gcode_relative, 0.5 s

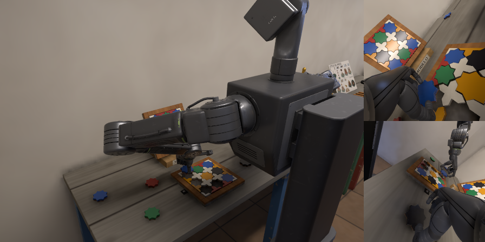R 306 -242 40, 0 1 -100, 15 99 1, 32, tips 13 8 91, 13 70 92, 6 37 62, -8 34 55, -18 33 50. L 387 60 51, 0 0 -100, -92 38 0, 27, tips 13 -13 91, 13 -67 92, 6 -38 53, -9 -35 47, -18 -35 43. Base. Camera -315 619 695, 73 -55 -41, -60 -80 0

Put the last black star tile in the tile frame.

T1 G91 G1 X0.4 Y1.0 Z0.3 A0.0 B0.0 C0.0 S33.2
T2 G91 G1 X0.5 Y1.6 Z-1.3 A0.0 B0.0 C0.0 S12.2
